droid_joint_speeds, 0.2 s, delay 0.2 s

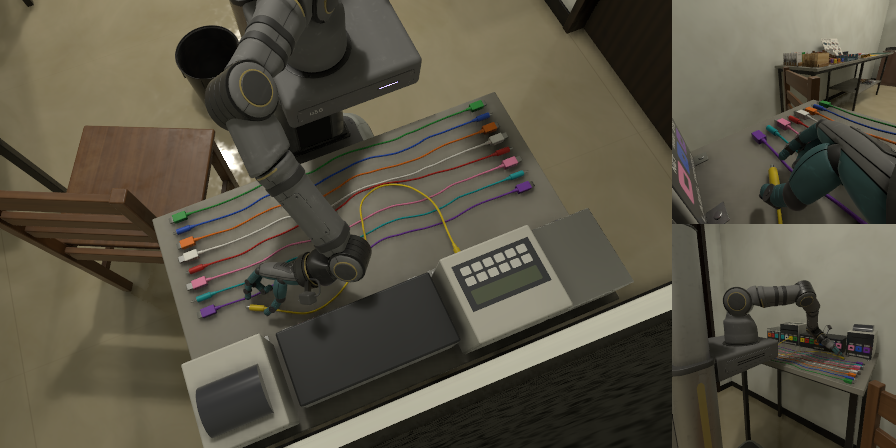R joints 47 78 48 83 71 -95 25, 478 -282 29, 37 -65 -67, -87 -49 0, 22, tips 13 16 104, 13 63 105, 5 36 62. Torso joints 575. Base. Camera 732 -175 974, -34 9 -94, 37 93 -5

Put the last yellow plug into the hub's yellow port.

[-0.02, 0.04, -0.03, -0.03, -0.01, 0.02, 0.02, 0.73, 0.000, 0.000, 0.000, 0.000, 0.000, 0.000, 0.000, 0.000, 0.000, 0.000, 0.000, 0.000, 0.00]
